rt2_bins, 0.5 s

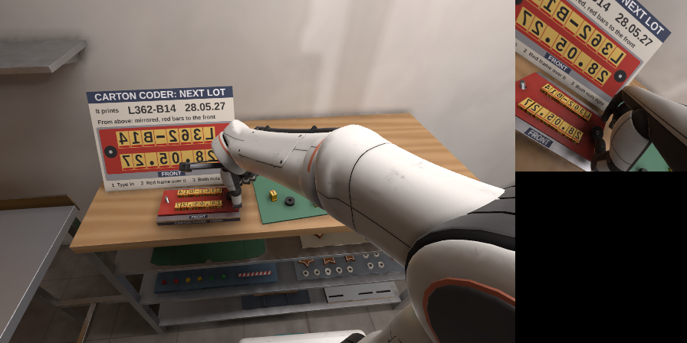R 526 185 35, -5 1 -100, 100 1 -5, 24, tips 18 33 155, 24 95 156, 9 61 105, -14 57 94, -30 55 85. Base. Camera 24 150 593, 73 -5 -68, -7 -100 0

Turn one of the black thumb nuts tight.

0 105 111 128 128 128 128 221 128 128 128 128 128 128 128 128 128 128 128 128 128 128 128 128 128 128
